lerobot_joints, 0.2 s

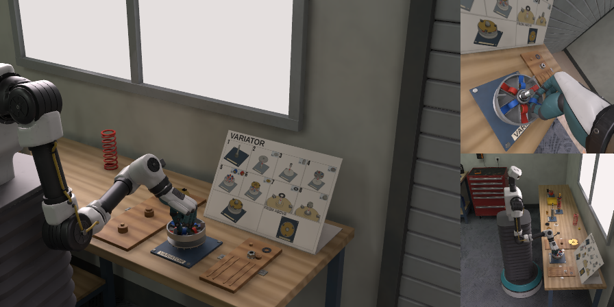R joints -7 12 107 -24 -89 72, 346 -382 88, 0 0 -100, 33 -94 0, 1, tips 15 34 124, 17 56 125, 7 44 63, -10 43 56, -22 42 51. Torso joints 439. Base. Camera -1043 -1230 1028, 82 41 -40, 45 -89 0
{"j1.pos": -7.3, "j2.pos": 11.6, "j3.pos": 107.4, "j4.pos": -23.9, "j5.pos": -88.7, "j6.pos": 71.6, "grip.pos": 1, "thumb_x.pos": 15.4, "thumb_y.pos": 34.3, "thumb_z.pos": 123.7, "index_x.pos": 16.6, "index_y.pos": 56.2, "index_z.pos": 125.4, "middle_x.pos": 6.8, "middle_y.pos": 44.4, "middle_z.pos": 63.0, "ring_x.pos": -10.1, "ring_y.pos": 43.3, "ring_z.pos": 55.8, "little_x.pos": -21.9, "little_y.pos": 41.9, "little_z.pos": 51.1, "t1.pos": 439.4, "forward.pos": 0.0, "left.pos": 0.0, "turn_left.pos": 0.0}

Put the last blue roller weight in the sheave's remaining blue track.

{"j1.pos": -7.4, "j2.pos": 11.5, "j3.pos": 107.0, "j4.pos": -24.1, "j5.pos": -88.1, "j6.pos": 71.8, "grip.pos": 0, "thumb_x.pos": 17.0, "thumb_y.pos": 45.2, "thumb_z.pos": 120.1, "index_x.pos": 18.1, "index_y.pos": 46.1, "index_z.pos": 121.9, "middle_x.pos": 6.8, "middle_y.pos": 44.5, "middle_z.pos": 63.0, "ring_x.pos": -10.2, "ring_y.pos": 43.6, "ring_z.pos": 55.6, "little_x.pos": -21.5, "little_y.pos": 41.9, "little_z.pos": 51.1, "t1.pos": 439.4, "forward.pos": 0.0, "left.pos": -0.1, "turn_left.pos": 0.0}
